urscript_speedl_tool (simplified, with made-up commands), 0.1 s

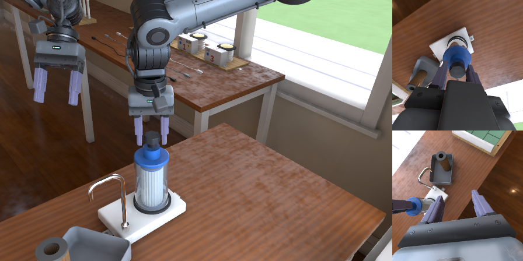R -289 367 699, -3 82 -58, -100 0 6, 66. L -75 444 675, 1 100 0, 99 -1 13, 45. Base. Camera 1470, 3 53 85, 100 -6 0

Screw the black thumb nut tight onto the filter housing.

right: speedl(in_tool([0.000, 0.000, 0.000, 0.00, 0.00, 0.00]), a=5)
right: rq_move(75)
left: speedl(in_tool([-0.002, -0.004, 0.004, 0.00, 0.00, -2.04]), a=5)
left: rq_move(133)
set_base([0.000, 0.000, 0.00])
